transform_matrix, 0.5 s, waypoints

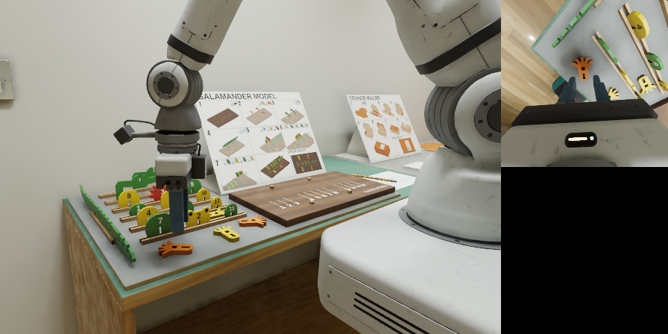R 385 286 68, 0 0 -100, 80 -60 0, 33. Base. Camera -97 521 293, 76 -61 -24, -62 -78 2
matrix: 0.605 0.796 0.004 0.385 0.796 -0.605 0.000 0.286 0.002 0.004 -1.000 0.068; gripper: 0.033
base: 0.000 0.000 0.000

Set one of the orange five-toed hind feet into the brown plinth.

matrix: 0.599 0.801 0.002 0.384 0.801 -0.599 0.003 0.288 0.004 -0.001 -1.000 0.023
